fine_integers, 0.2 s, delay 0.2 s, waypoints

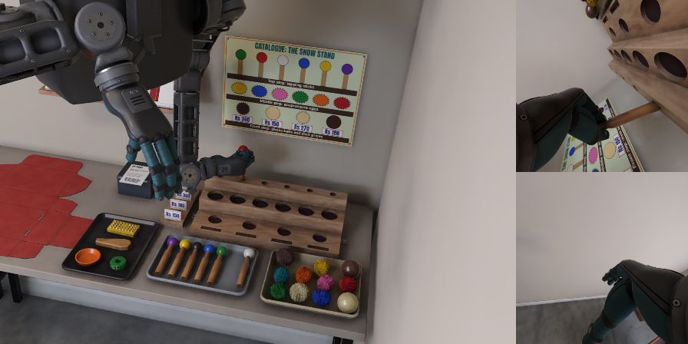R 422 -201 668, 0 0 -100, 100 0 0, 96, tips 15 -12 123, 21 106 124, 4 106 125, -13 107 122. L -82 471 221, -44 90 4, -90 -44 0, 3, tips 14 -39 125, 22 -55 127, 4 -58 126, -10 -40 66. Base. Camera 1091 -641 1170, -60 60 -53, 68 73 7
42175,-20068,66765,-22210,-22208,8,9600,1494,-1203,12306,2112,10565,12424,394,10633,12532,-1255,10669,12163,-8249,47117,22099,-14982,9370,15555,263,1445,-3868,12463,2184,-5509,12696,421,-5752,12564,-1010,-4021,6581,0,0,0

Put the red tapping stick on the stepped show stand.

42131,-20041,66832,-22204,-22211,12,9600,1492,-1200,12307,2112,10562,12425,393,10631,12533,-1256,10666,12164,-8249,47117,21699,-14989,9373,15559,59,1454,-4062,12412,2166,-5349,12653,422,-5715,12551,-1009,-4023,6595,-18,-9,-1
